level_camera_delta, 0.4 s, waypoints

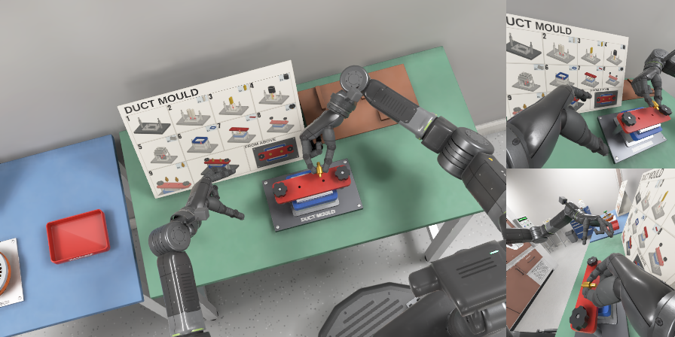R 15 1505 540, 6 47 -88, -100 -4 -8, 3, tips 16 35 124, 15 61 125, 7 45 63, -10 42 56, -22 42 51. L -190 1500 479, 72 67 18, 24 0 -97, 96, tips 15 11 123, 24 -102 125, 6 -105 125, -10 -40 66, -21 -39 59. Base. Camera 1641, -9 94 34, 100 10 0

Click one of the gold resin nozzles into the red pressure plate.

R483496488547473524497t500508498i501493498m500500500r500500500l500500500 L500500500500500500499t500499501i499499499r500499499l500500500 B500500501
